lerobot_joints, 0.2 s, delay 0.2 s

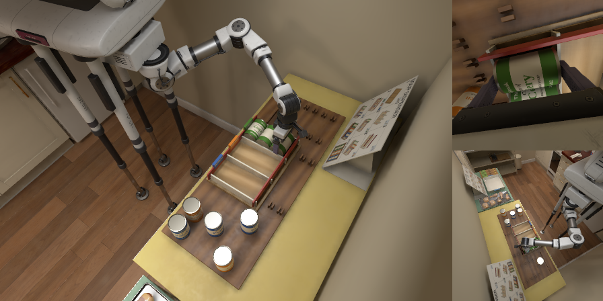R joints -50 105 103 97 76 76 -33, 771 27 92, 0 0 -100, -18 -98 0, 105. Torso joints 678. Base. Camera 905 -682 1093, -28 48 -83, 91 42 -6
{"j1.pos": -49.8, "j2.pos": 105.1, "j3.pos": 102.8, "j4.pos": 96.8, "j5.pos": 76.0, "j6.pos": 75.7, "j7.pos": -33.0, "grip.pos": 95, "t1.pos": 677.7, "forward.pos": 0.0, "left.pos": 0.0, "turn_left.pos": 0.0}

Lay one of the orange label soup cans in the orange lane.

{"j1.pos": -50.1, "j2.pos": 105.8, "j3.pos": 102.0, "j4.pos": 96.8, "j5.pos": 75.2, "j6.pos": 76.4, "j7.pos": -32.8, "grip.pos": 95, "t1.pos": 677.7, "forward.pos": 0.0, "left.pos": 0.0, "turn_left.pos": 0.0}
